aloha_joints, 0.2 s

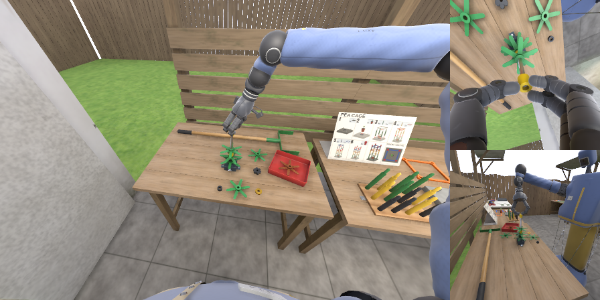R joints 110 36 -100 112 -65 17 26, 721 -23 268, 4 34 -94, -83 54 16, 13, tips 0 -20 159, 15 16 160, -15 15 160. Torso joints 627. Base. Head 1 43. Camera 140 -3 688, 73 2 -69, 2 -100 0
[1.914, 0.626, -1.749, 1.951, -1.128, 0.295, 0.446, 0.09, 0.000, -0.020, 0.159, 0.015, 0.016, 0.160, -0.015, 0.015, 0.160, 0.627, 0.000, 0.000, 0.000, 0.022, 0.750]

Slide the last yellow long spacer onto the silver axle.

[1.905, 0.627, -1.752, 1.952, -1.125, 0.286, 0.443, 0.00, 0.000, -0.013, 0.156, 0.015, 0.009, 0.157, -0.015, 0.009, 0.157, 0.627, 0.000, 0.000, 0.000, 0.020, 0.751]
